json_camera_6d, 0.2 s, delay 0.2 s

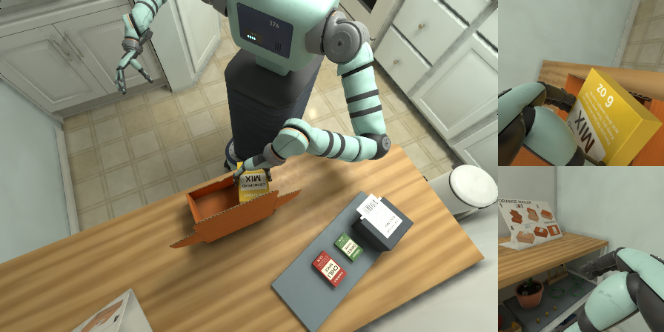R -385 -278 843, 37 85 37, -72 51 -48, 81, tips 13 -10 103, 18 89 104, 3 90 105. L 13 41 735, -1 67 75, 100 -5 6, 81, tips 13 10 103, 17 -90 103, 3 -89 105. Base. Camera 1662, 0 -39 -92
{"right": {"position": [-0.385, -0.278, 0.843], "rotation": [0.595, 0.091, -0.798, -0.715, 0.512, -0.476], "gripper": 0.081, "thumb": [0.013, -0.010, 0.103], "index": [0.018, 0.089, 0.104], "middle": [0.003, 0.090, 0.105]}, "left": {"position": [0.013, 0.041, 0.735], "rotation": [-0.074, -0.744, 0.665, 0.997, -0.050, 0.056], "gripper": 0.081, "thumb": [0.013, 0.010, 0.103], "index": [0.017, -0.090, 0.103], "middle": [0.003, -0.089, 0.105]}, "base": [0.000, 0.000, 0.000]}

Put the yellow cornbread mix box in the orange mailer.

{"right": {"position": [-0.386, -0.278, 0.843], "rotation": [0.595, 0.090, -0.798, -0.715, 0.512, -0.476], "gripper": 0.081, "thumb": [0.013, -0.010, 0.103], "index": [0.018, 0.089, 0.104], "middle": [0.003, 0.090, 0.105]}, "left": {"position": [-0.038, 0.073, 0.730], "rotation": [-0.339, -0.691, 0.639, 0.938, -0.301, 0.172], "gripper": 0.072, "thumb": [0.013, -0.017, 0.106], "index": [0.016, -0.072, 0.107], "middle": [0.004, -0.078, 0.106]}, "base": [0.000, 0.000, 0.000]}
